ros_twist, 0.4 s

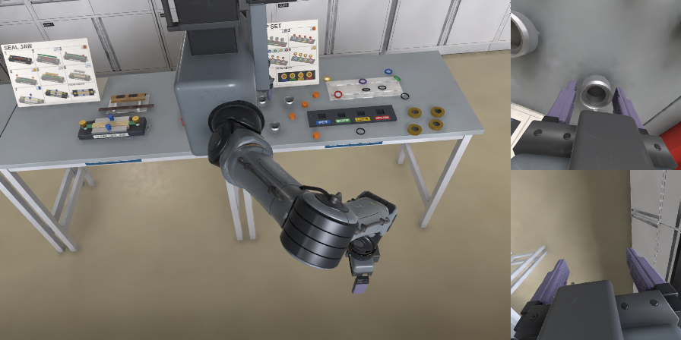R 322 -382 259, 0 0 -100, 0 -100 0, 94. L 96 607 34, 0 0 -100, -93 -38 0, 59. Base. Camera 112 -843 1265, -4 64 -77, 100 -2 -6

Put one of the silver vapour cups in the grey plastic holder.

right_twist: {linear: {x: 0.000, y: 0.000, z: 0.000}, angular: {x: 0.00, y: 0.00, z: 0.00}}
right_gripper: {position: 0.094}
left_twist: {linear: {x: -0.001, y: 0.001, z: -0.003}, angular: {x: 0.00, y: 0.00, z: 0.00}}
left_gripper: {position: 0.042}
cmd_vel: {linear: {x: 0.000, y: 0.000}, angular: {z: 0.000}}
